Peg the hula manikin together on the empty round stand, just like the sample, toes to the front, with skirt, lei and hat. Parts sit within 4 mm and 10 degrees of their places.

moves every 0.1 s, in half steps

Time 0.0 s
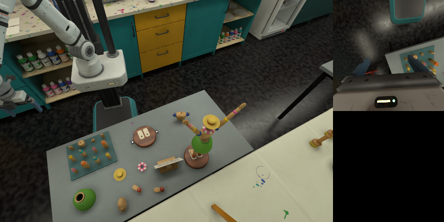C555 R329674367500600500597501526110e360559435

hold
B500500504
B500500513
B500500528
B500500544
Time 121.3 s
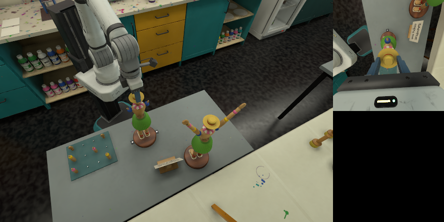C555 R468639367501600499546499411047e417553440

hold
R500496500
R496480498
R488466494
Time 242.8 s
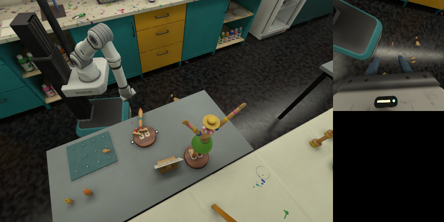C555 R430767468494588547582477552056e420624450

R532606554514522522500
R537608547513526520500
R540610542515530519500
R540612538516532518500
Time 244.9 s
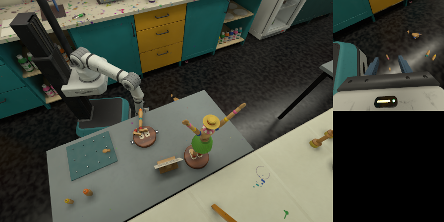C555 R450829490505564576600500493056e444698447

R500516500e499518498
R499524498e502526499
R500532500e500532500
R500538500e500540500
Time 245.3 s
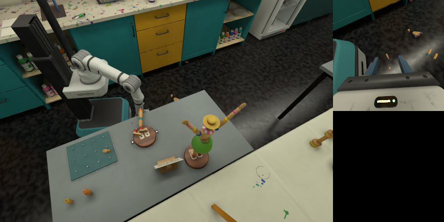C555 R450835490505564576600500493056e444703447

R500546500e500546500
R500552500e500554500
R500548500e500550500
R500544500e500546500
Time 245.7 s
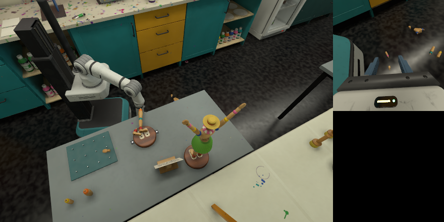C555 R450846490505564576600500493056e443714447

R500542500e500542500
R500542500e500542500
R500542500e500542500
R500542500e500544500
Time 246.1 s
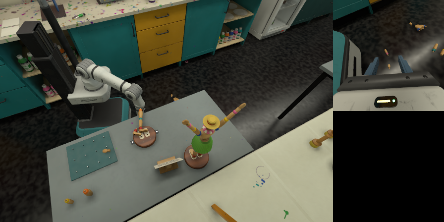C555 R450855490505564576600500493056e443723448

R500540500e500540500
R500538500e500538500
R500536500e500538500
R500536500e500538500
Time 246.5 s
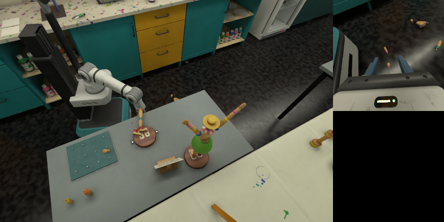C555 R450862490505564576600500493056e443732448

R500538500e500538500
R500538500e500540500
R500534500e500536500
R500530500e500532500
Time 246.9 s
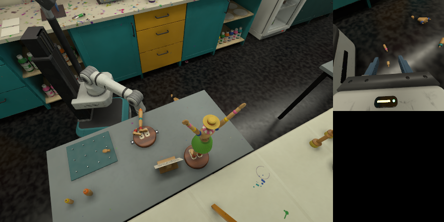C555 R450871490505564576600500493056e443740448

R500530500e500530500
R500534500e500534500
R500536500e500536500
R500534500e500536500
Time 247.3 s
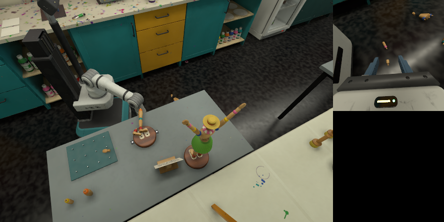C555 R450879490505564576600500493056e443747448

R500530500e500532500
R500528500e500530500
R500530500e500532500
R500532500e500532500
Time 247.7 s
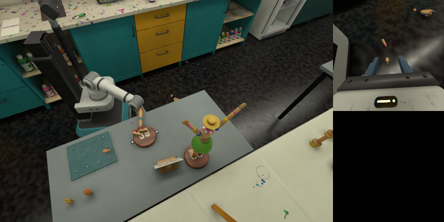C555 R450885490505564576600500493056e443754448

R500532500e500532500
R500530500e500530500
R500530500e500532500
R500530500e500532500
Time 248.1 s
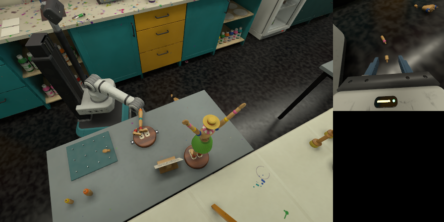C555 R450892490505564576600500493056e443761448

R500530500e500530500
R500530500e500530500
R500530500e500530500
R500528500e502528499
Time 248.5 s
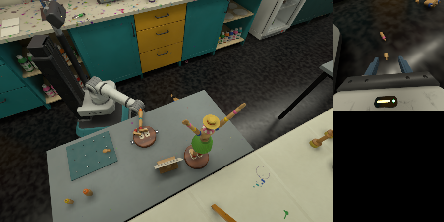C555 R450899490505564576600500493056e443767448

R500524500e502526499
R500518500e502520499
R500510500
hold
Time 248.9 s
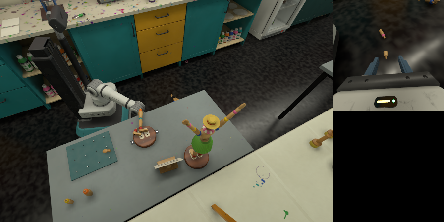C555 R450902490505565576600500493056e444771447

hold
hold
hold
R490516510500494500500
R484530522500490500500
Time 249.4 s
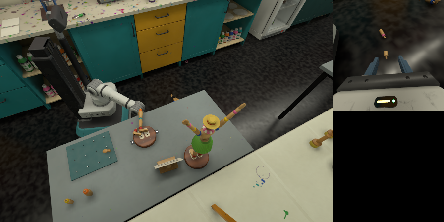C555 R449903491504564576600500495056e444773448

R489532529
R497526528
R498522527
R498522527
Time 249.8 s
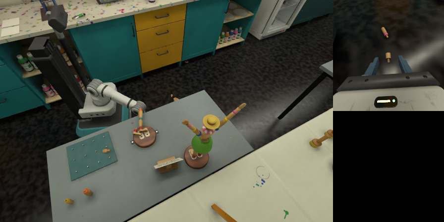C555 R448909496502564576600500498056e445779453

R500520523
R502516519
R500508510
hold
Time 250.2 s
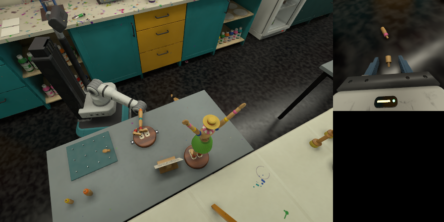C555 R448913501502564576600500498056e446782457

hold
hold
R500506500500498500500
R500510500
R500508500500498500500
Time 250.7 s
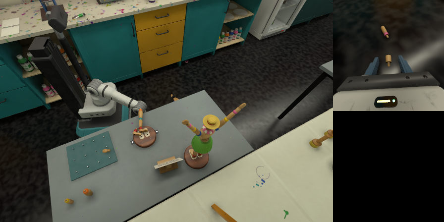C555 R448914501501564576600500498056e446783457

hold
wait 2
R500500500500500500460
R500500500500500500460
R500500500502500499460
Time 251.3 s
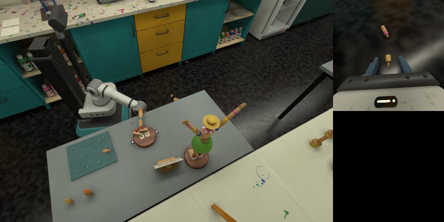C555 R448914501501564576600500499053e446784457

R500500500500500500460
R500500500500500500460
R500500500500500500465
R500500500
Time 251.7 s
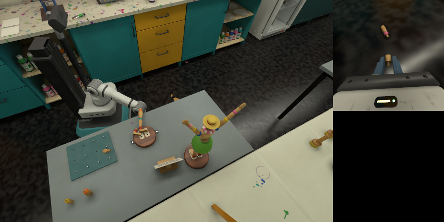C555 R448914501501564577600500499022e445784457

hold
hold
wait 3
R500478500
R501456502502498499500
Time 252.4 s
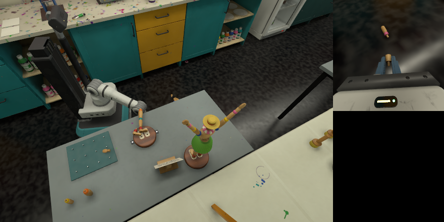C555 R448913501501564577600500499016e446782457

R509442505502490496500
R516434510505480491500
R529416518508466484500
R536400523511454479500
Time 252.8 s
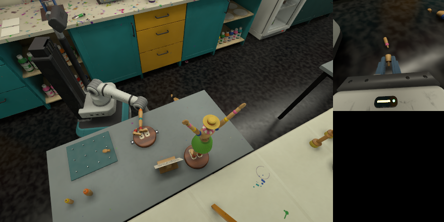C555 R452898503494562578599492513016e449769460

R540388522512446476500
R539382518512444476500
R539380510507444477500
R535380503506444478500
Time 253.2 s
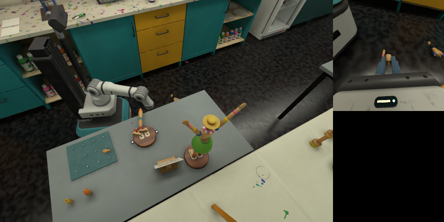C555 R459876507476560577585475546016e451748469

R535380496502446480500
R534382489499450483500
R534382481496452485500
R532384475493456485500
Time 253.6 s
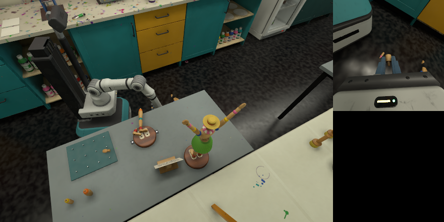C555 R466850505458565563557465574016e448728477

R534384469489460486500
R533386461487464487500
R531386458485468487500
R531388455482474486500
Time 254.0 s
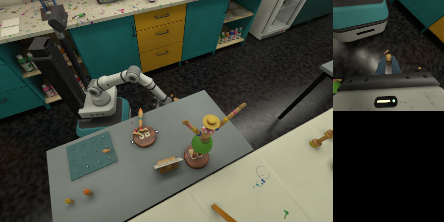C555 R474822497449576541526468591016e440710481

R531388453480478488500
R531388448479482489500
R527388443477486487500
R524390443477490487500
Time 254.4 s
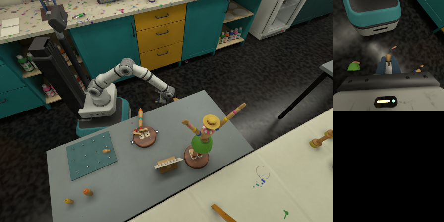C555 R480800487452585523512480597016e430696482

R522390440477494487500
R520390438477498487500
R515392435478502484500
R512392435478504484500
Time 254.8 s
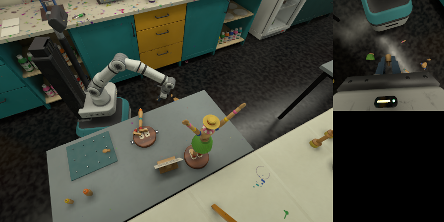C555 R485773472462593505508498600016e421686482

R509392430476508486500
R506396427476512486500
R502396425478514484500
R498396423478516482500
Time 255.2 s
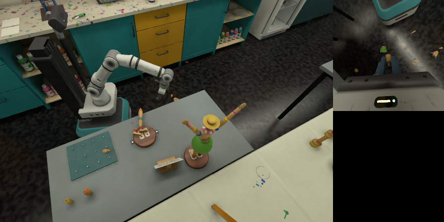C555 R486749456473596492517513598016e412679480

R494400421480520480500
R490404416481522482500
R487408411481524482500
R483410410480526480500
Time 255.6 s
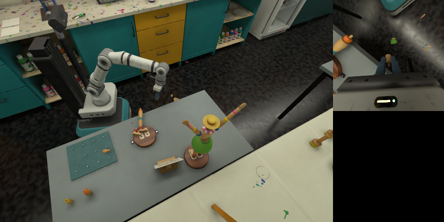C555 R484728438485597481536523591016e404675476

R480414406481530479500
R476420402482530481500
R473428397482532481500
R472432393483532478500
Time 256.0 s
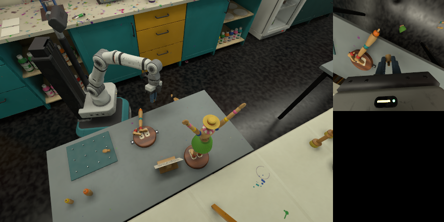C555 R478711417494595471559527576016e399673471

R469440389483532478500
R467448386484534480500
R466458382487534480500
R464468379487532480500
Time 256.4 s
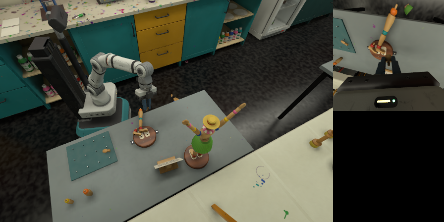C555 R471699392501592461580523556016e397674463

R462478377485532481500
R460486377485530481500
R458496375486528483500
R455502378486528485500
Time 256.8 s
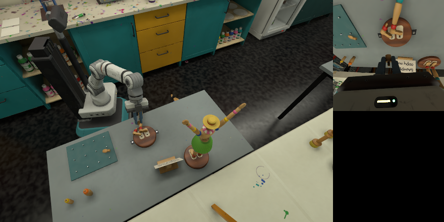C555 R463696369503588453592516536016e397679452

R456514379487526487500
R453520382487524487500
R450528384489522489500
R450536387490520490500
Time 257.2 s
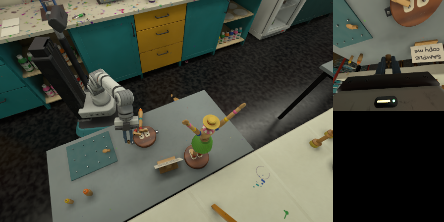C555 R452700339502583444599508515016e397686439

R449544390491520492500
R447548394491518492500
R446554398491516495500
R444560402491516495500
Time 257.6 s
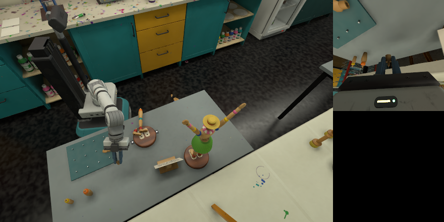C555 R441708319499580440600503502016e395697425

R445566411492514496500
R448564421493510498500
R462556441496508498500
R475544461497506500500
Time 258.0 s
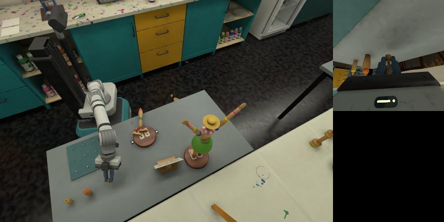C555 R429724299495577436600500492016e393706416

R488522481
hold
hold
hold
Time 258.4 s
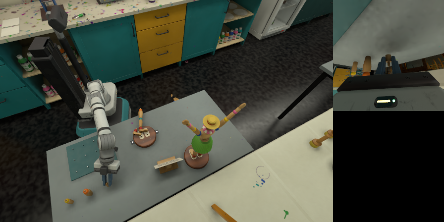C555 R428727297494576436600500491016e392708415

R500512500
R500524500
R500522500
R498516501
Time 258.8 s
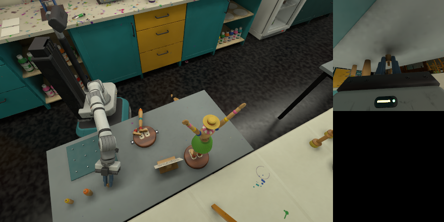C555 R428731297494576436600500491016e392706416

R498510501
R500506500
R500504500
R500504500
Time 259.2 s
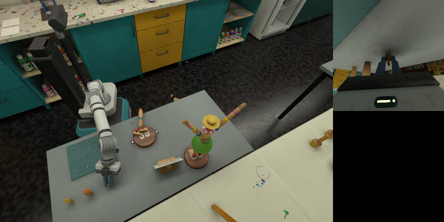C555 R428732297494576436600500491016e391705417

hold
hold
R500502500
hold
hold
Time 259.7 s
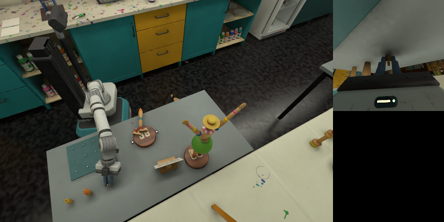C555 R428732297494576436600500491016e391704417

R500502500502500499527
hold
hold
hold
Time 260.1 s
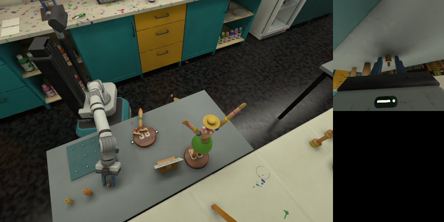C555 R428733297494577436600500491039e391705417

hold
hold
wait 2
R502480516
R503460536
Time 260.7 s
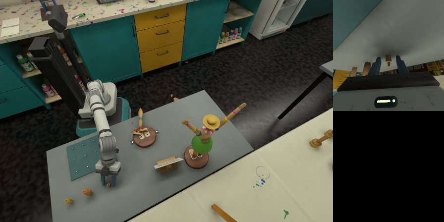C555 R428732298494577436600500491043e391703417

R503438556
R502436567504498502500
R496438589512496503500
R494448609521494504500
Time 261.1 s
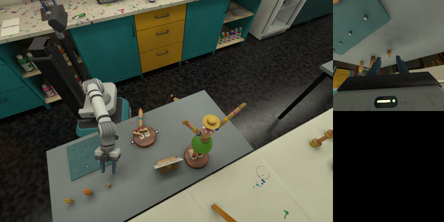C555 R428719313495579439600501493043e388689429

R494458622525492506500
R493470627527490509500
R494480632527488509500
R497486632527486509500
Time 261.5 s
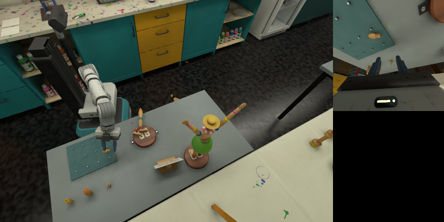C555 R427711340494588453600507501043e383676445

R497494632529484511500
R496502635529482511500
R496510635527480512500
R497514632527480512500
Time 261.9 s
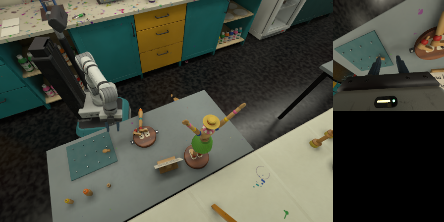C555 R426711365492594468598513514043e377668461

R498522631527480512500
R495528631524478512500
R496536628523476513500
R496542625524474514500
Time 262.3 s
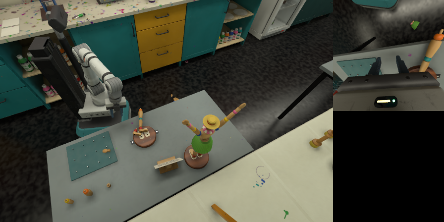C555 R425717397487598485592518535043e370663474

R495552621522474516500
R496558618521474514500
R497566614521474514500
R498572608520472515500
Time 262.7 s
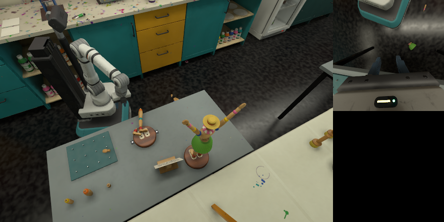C555 R424730422478597496581521555043e366661482

R500580601518472516500
R504584596517472515500
R506588592517474512500
R507592586516474510500
